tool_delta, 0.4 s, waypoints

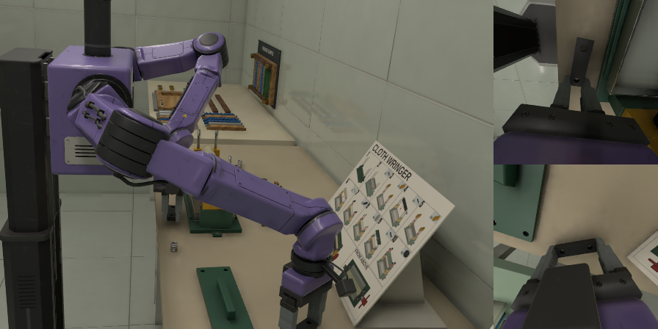R 148 578 805, 0 100 0, 68 0 73, 75. L -150 576 1239, 0 100 0, 100 0 8, 23. Base. Camera 605, 3 32 95, 100 -8 0

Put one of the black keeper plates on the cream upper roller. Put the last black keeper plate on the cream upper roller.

R579536428500499513490 L561530401501500451477 B500500500
